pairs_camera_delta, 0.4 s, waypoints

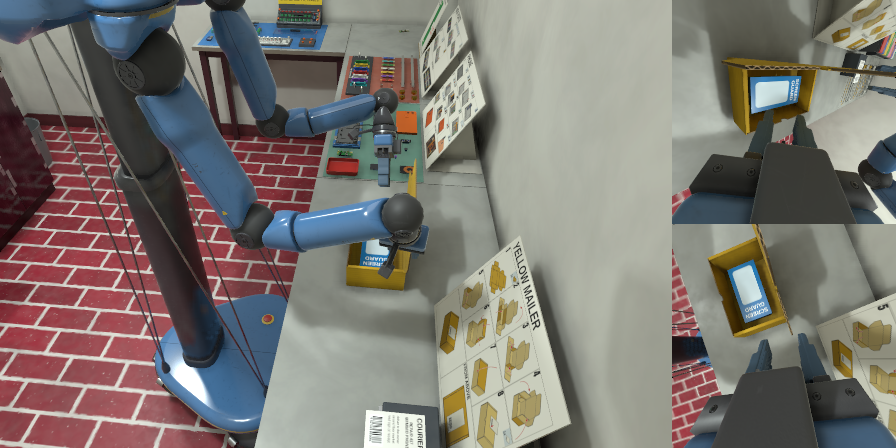R 154 57 1072, 15 33 93, 96 19 -22, 40. L 133 -116 1322, -1 100 -2, -18 -3 -98, 30. Base. Camera 1773, 0 -75 -66

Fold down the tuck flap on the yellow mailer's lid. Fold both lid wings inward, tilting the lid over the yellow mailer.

R: position x=+0 y=+0 z=+0 | L: position x=+21 y=-46 z=-12 rotation rx=-15.5 ry=-35.4 rz=+5.7 | base forward=+0 left=+0 turn_left=+0.0
